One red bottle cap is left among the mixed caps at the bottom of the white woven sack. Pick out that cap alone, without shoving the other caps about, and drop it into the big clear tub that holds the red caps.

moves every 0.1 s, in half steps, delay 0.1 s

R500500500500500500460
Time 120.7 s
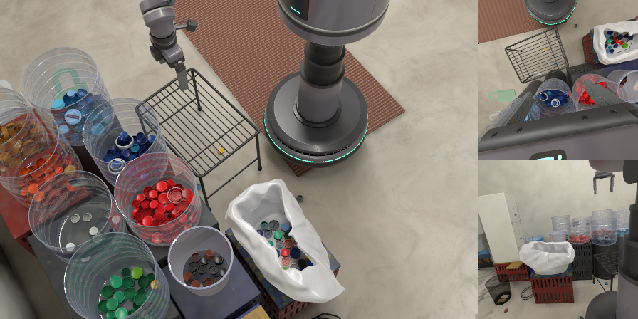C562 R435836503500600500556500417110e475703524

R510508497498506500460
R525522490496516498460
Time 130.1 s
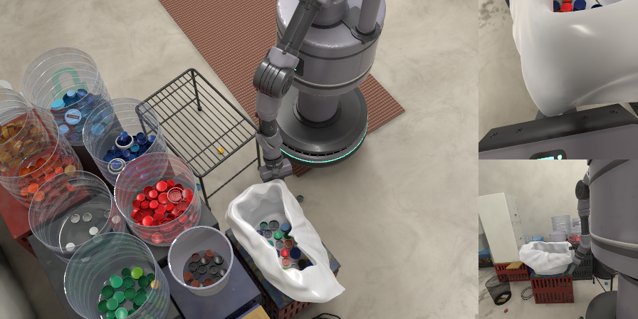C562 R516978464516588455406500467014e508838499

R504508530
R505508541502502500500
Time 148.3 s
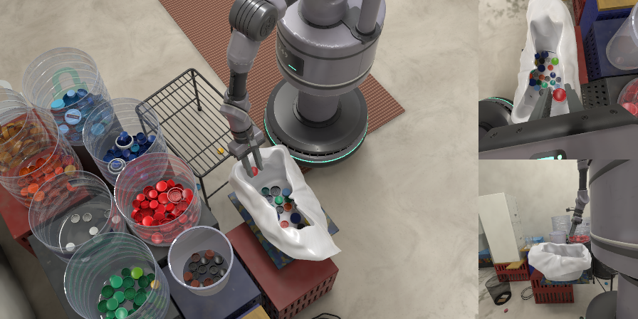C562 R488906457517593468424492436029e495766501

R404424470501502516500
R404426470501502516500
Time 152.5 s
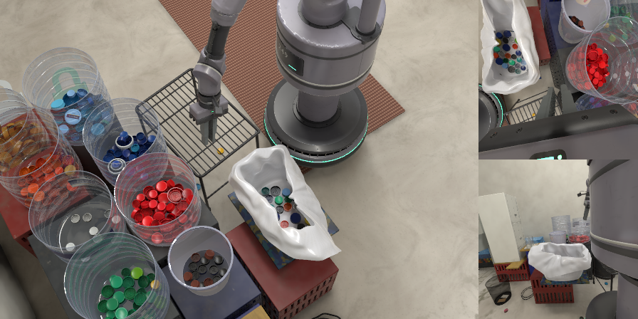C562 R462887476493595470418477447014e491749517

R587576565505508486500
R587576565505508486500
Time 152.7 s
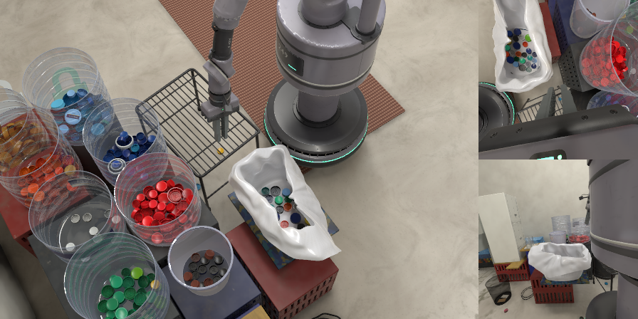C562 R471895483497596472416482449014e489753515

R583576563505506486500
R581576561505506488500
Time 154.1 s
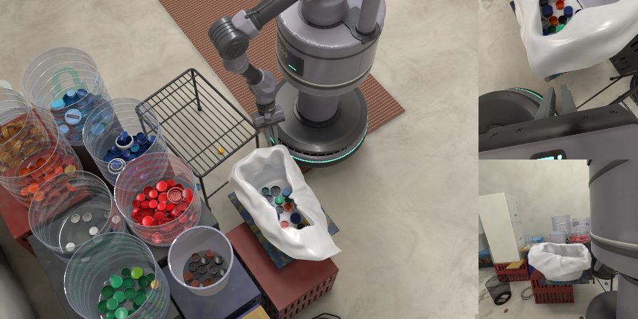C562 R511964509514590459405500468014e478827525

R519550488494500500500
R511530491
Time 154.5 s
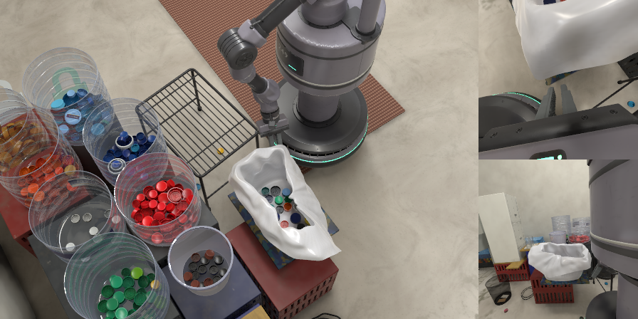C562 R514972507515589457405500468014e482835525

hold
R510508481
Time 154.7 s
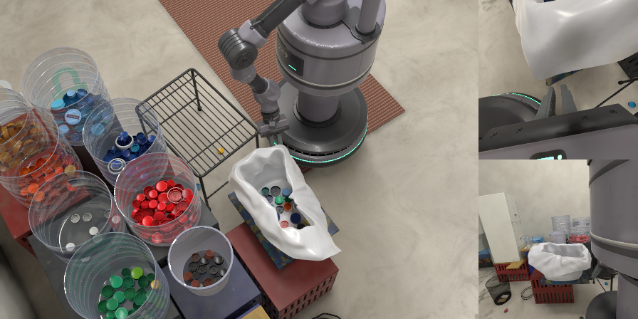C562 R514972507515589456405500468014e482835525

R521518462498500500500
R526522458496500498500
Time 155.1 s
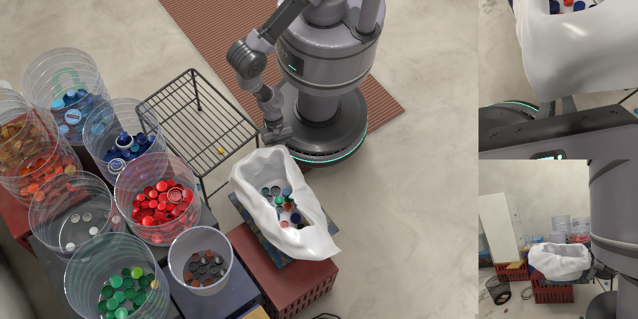C562 R518976499516588455405500468014e491839516

R505518490
R501510490
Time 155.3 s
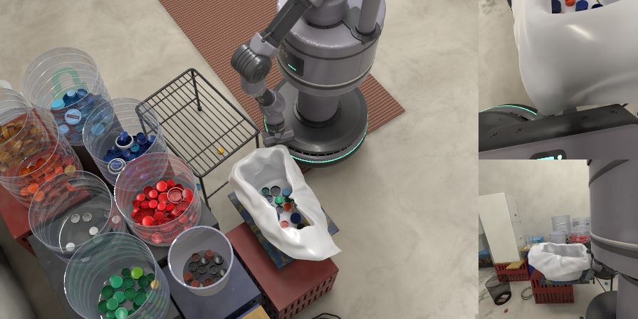C562 R519978498515588455405500468014e493841515

R499504484
R496504472
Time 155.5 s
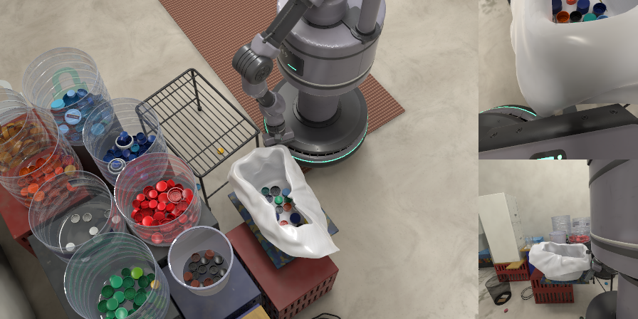C562 R519978496515588455405500468014e494841514

R495504461
R496502455
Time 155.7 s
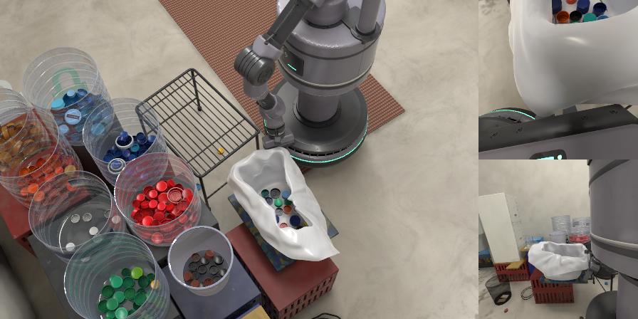C562 R518978492516588455405501468014e496840511

R496502455498498500500
R494504455
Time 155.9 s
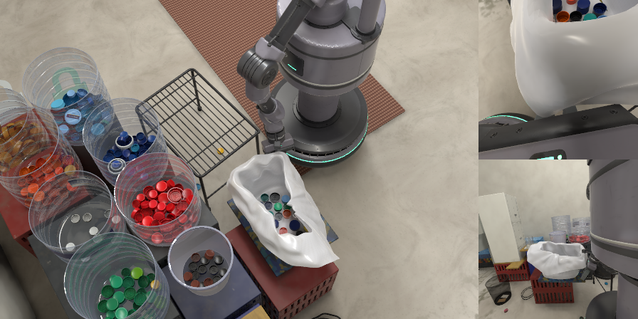C562 R518978488516588455405501467014e498840509

R494506455
R496506454500498502500
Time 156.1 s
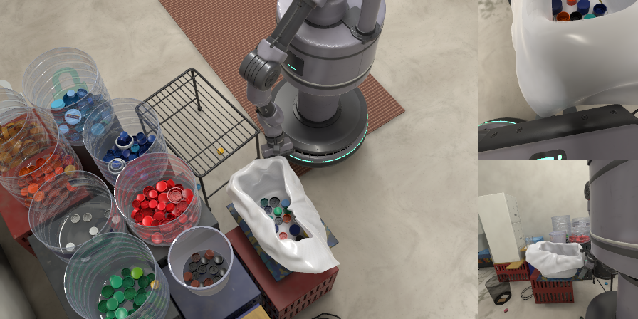C562 R517978484516588455406501467014e500839506

R496506454
R496508454
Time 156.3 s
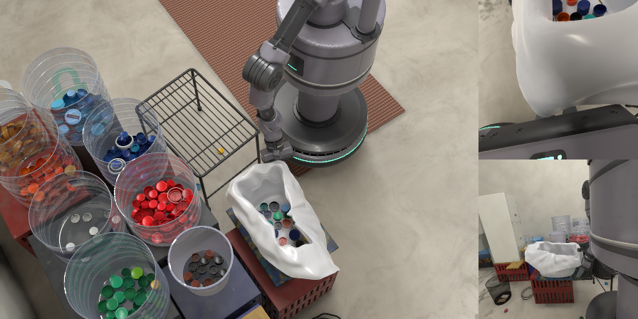C562 R517978479516588456406500466014e502838504

R496508455
R496508455498498500500
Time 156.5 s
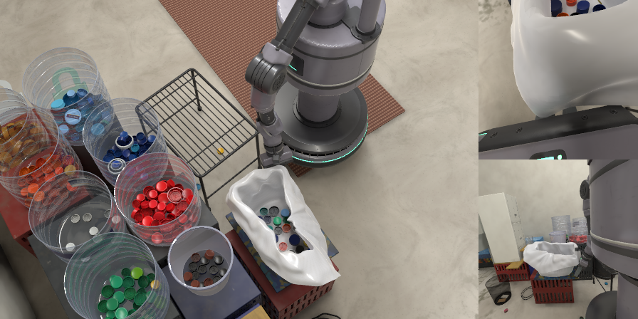C562 R516978474516588456406500466014e504838502

R496508455
R496508455
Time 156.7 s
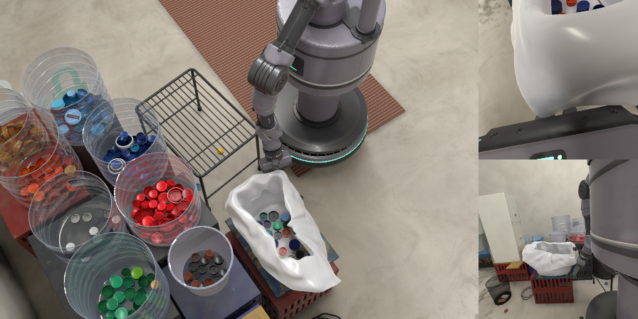C562 R516978470517588456406500466014e505838501

R495508457
R499508468
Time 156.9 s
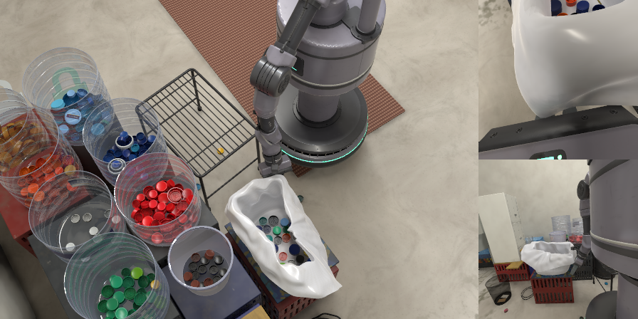C562 R515978465517588456406500466014e507838500

R500508480
R499508488498498500500
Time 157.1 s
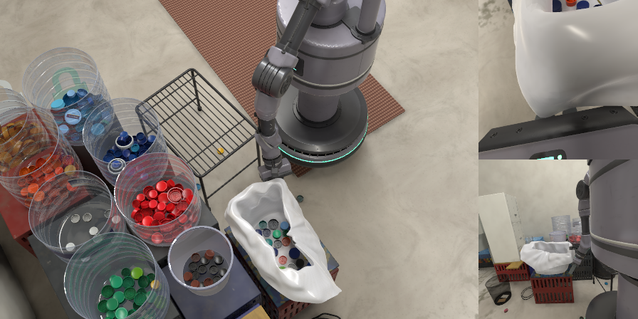C562 R515978463516588456406500466014e508838499

hold
hold
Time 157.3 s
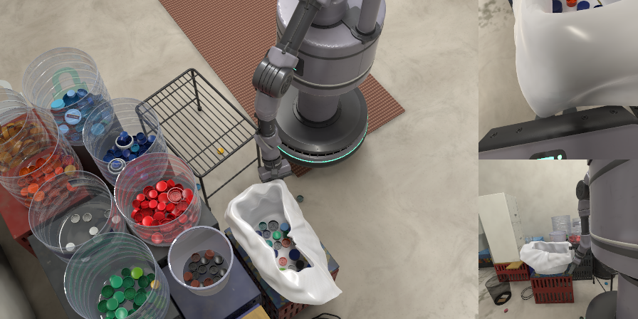C562 R515978463517588455406500465014e508839500

hold
hold
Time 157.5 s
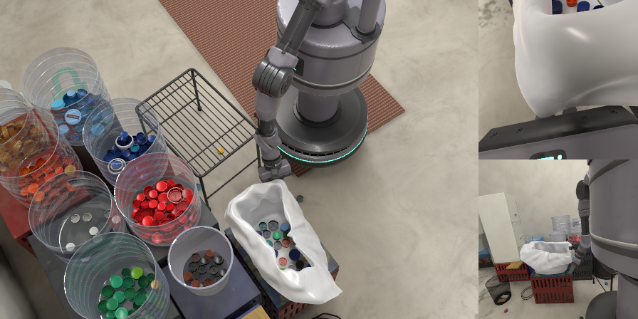C562 R515978463517588455406500465014e508839500

hold
hold
hold
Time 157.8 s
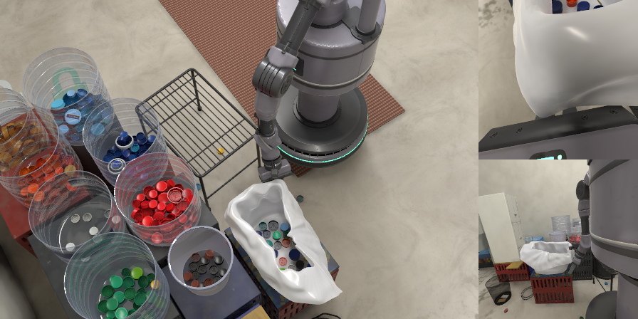C562 R515978463517588455406500465014e508839500

hold
R500502498
R498492504
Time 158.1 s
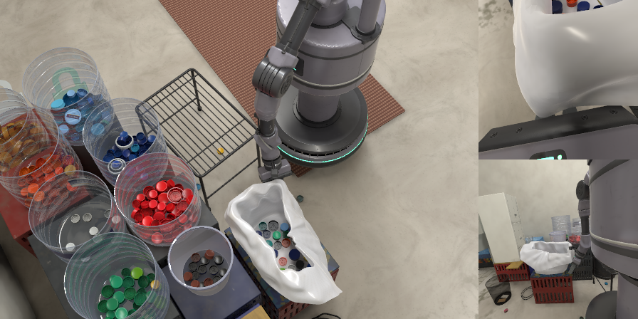C562 R515978463517588455406500465014e508838500

R490472525
R482454549
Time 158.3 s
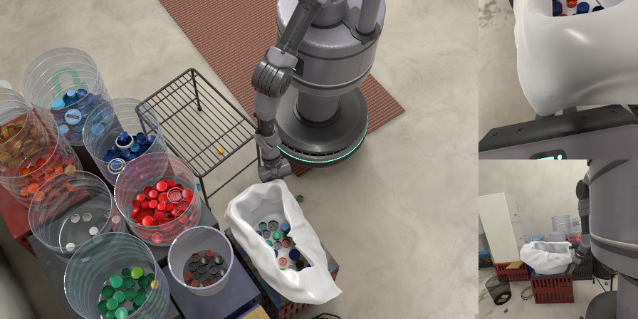C562 R514975465517588455406500465014e505835499

R477448562
R477442566502500500540
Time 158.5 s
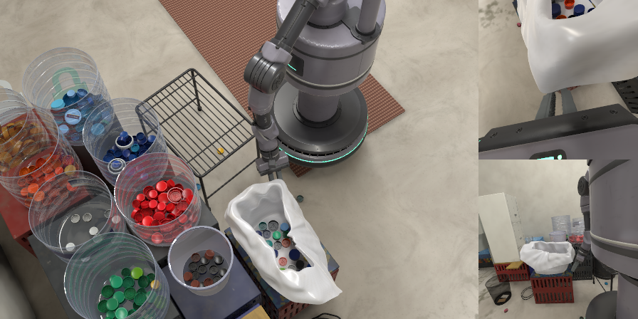C562 R512969472517588455406500465014e499830501

R477428556502500500540
R477414540504498500540
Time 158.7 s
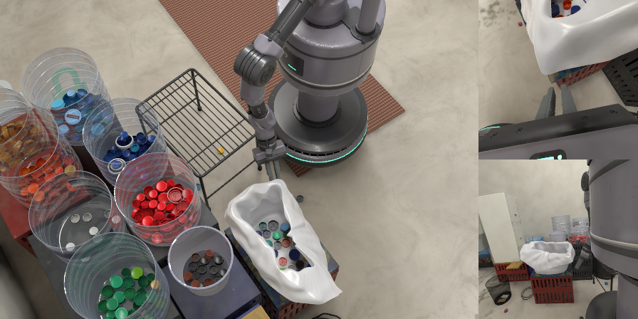C562 R509961478516588455406499465020e492822503

R480402518506496500540
R486394501508494503538
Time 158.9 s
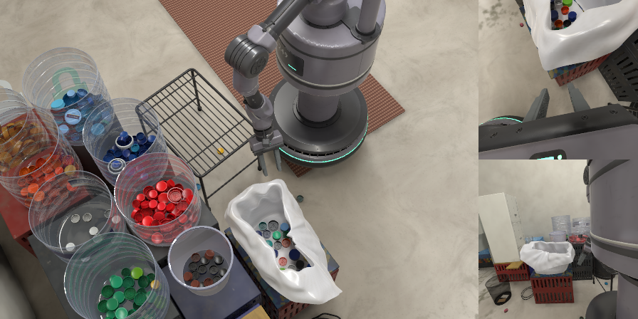C562 R507950481516589457407499464054e488811502

R487390493508494503500
R487390491508494501500
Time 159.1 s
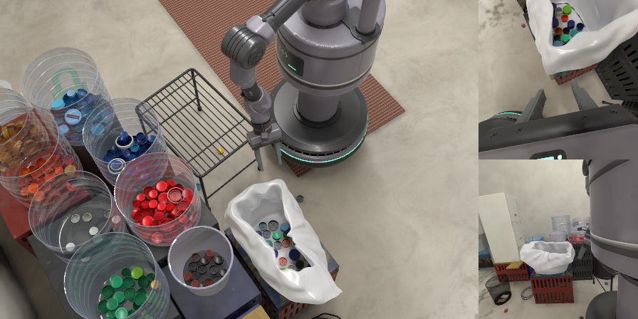C562 R505938480515590460407499462079e488797501

R487392489506494500500
R487398491506496500500
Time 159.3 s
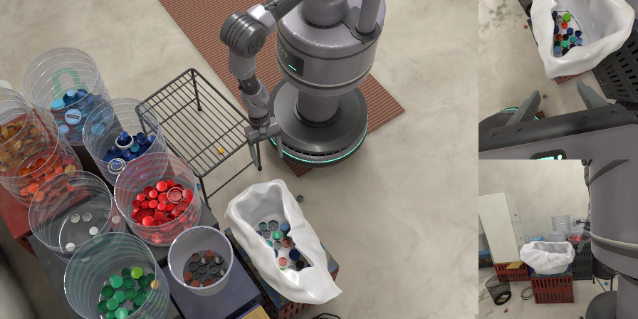C562 R504926479515591462408499460080e489784500

R491422493506496500500
R494450496
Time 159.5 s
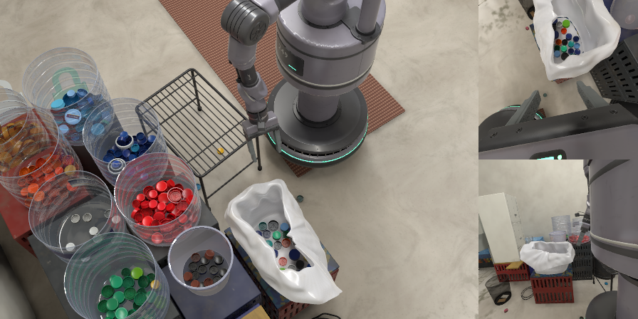C562 R502917478515592464409499459080e491774501

R498476498
R500492500
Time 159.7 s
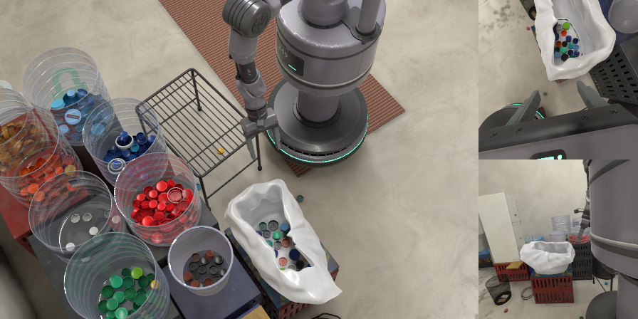C562 R502914478515592465409499459080e491771502

hold
hold
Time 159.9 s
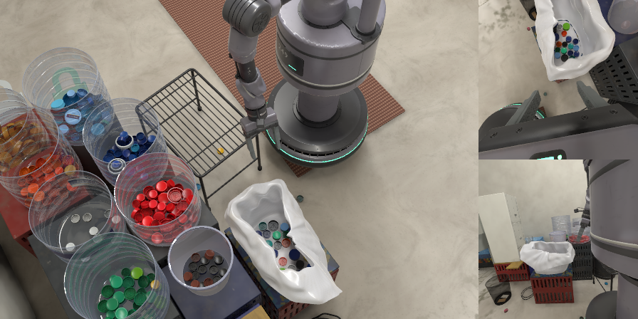C562 R502913478516592465409500459080e491771502

hold
hold
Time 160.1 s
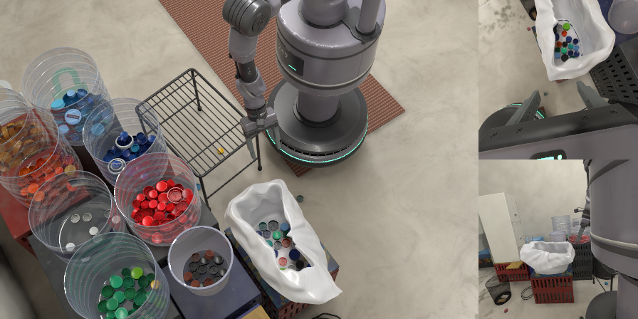C562 R502913478516592465409500459080e491771502

hold
hold
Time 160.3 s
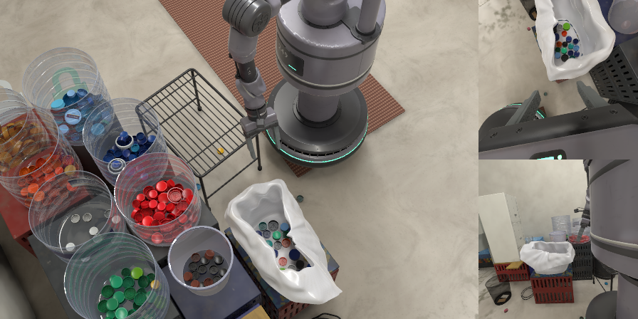C562 R502913478516592465409500459080e491771502

hold
hold
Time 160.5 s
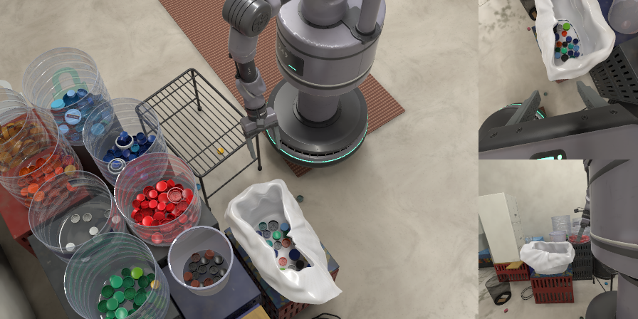C562 R502913478516592465409500459080e491771502

done
